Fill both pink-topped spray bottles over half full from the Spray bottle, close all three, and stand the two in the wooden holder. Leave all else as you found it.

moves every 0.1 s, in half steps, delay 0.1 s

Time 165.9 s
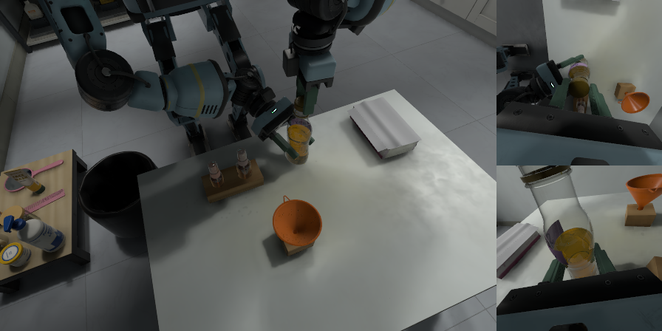C554 R523628350565537434429500430049e423576358 L520597354500600500516500401037e573556408

L500514500
L500518500500506500500
L502518501501542498500
L502518501501582498500e505486496
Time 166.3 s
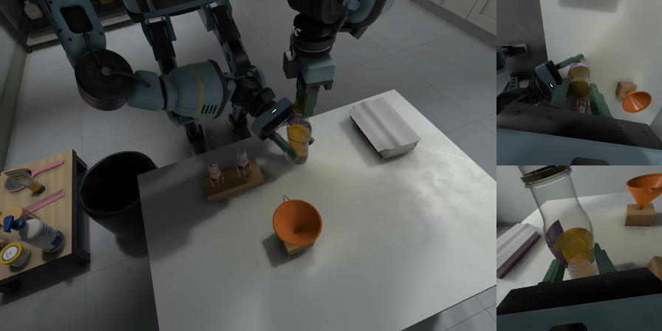C554 R523628350565537434429500430049e423576359 L520597353499600499503499400037e574555408

L502518501501600498500e506480495
L503518502501604498500e506482495
L503518502501604498500e505486496
L500508503501604498500e504484495
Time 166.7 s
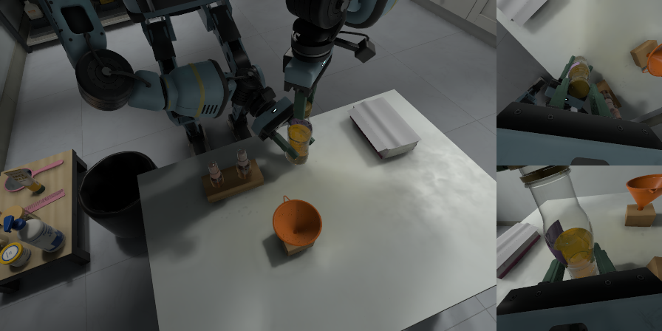C554 R523628350565537434429500430049e423576358 L519599353500600499434499425037e575551407

L500508503503604500500e504484495
L502508501503604500500e502484494
L502508501503604500500e502484494
L502508504502604497500e502484494
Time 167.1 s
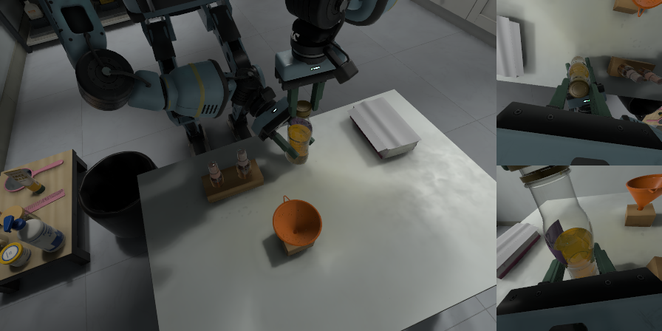C554 R523628350565537434429500430049e423576359 L519599353499600499401499484037e576548406

L502506504502604497500e502484494
L502506504504604498500
L502506504502602497500
L502506504502602497500
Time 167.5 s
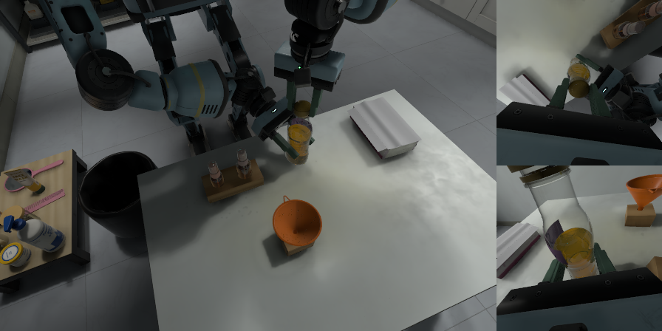C554 R523628350565537434429500430049e423576359 L518599353499600499424500565037e577544405

L505506504502604497500e502482494
L505506504501604498500
L505506504501604498500
L505506504502604497500
